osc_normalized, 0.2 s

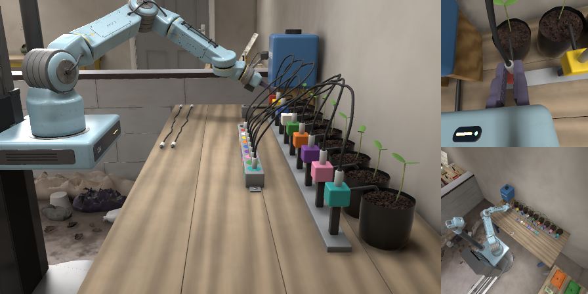R 710 290 121, 88 -1 -47, -1 -100 1, 11. Base. Camera 529 -1087 359, 0 95 -31, 100 0 -1

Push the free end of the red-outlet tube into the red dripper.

[-0.005, 0.000, 0.000, 0.004, -0.002, 0.003, 0.27, 0.000, 0.000, 0.000]
